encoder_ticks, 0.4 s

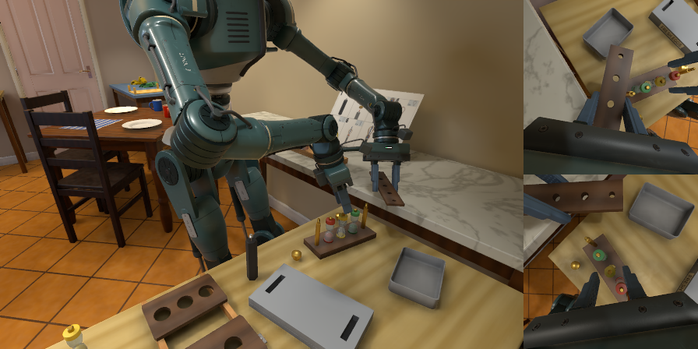R joints 46 27 -84 101 -146 69 43, 410 -28 119, 30 19 -93, 58 -82 2, 42. L joints 48 35 -74 87 -114 53 -19, 489 88 131, 18 -42 -89, -91 -40 0, 40. Torso joints 464. Base. Camera 550 -672 483, -46 79 -41, 86 51 -1
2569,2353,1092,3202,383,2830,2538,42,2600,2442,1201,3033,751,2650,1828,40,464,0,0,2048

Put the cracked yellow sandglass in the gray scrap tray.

2571,2337,1094,3185,384,2827,2535,42,2592,2451,1209,3039,731,2639,1870,30,464,0,0,2048
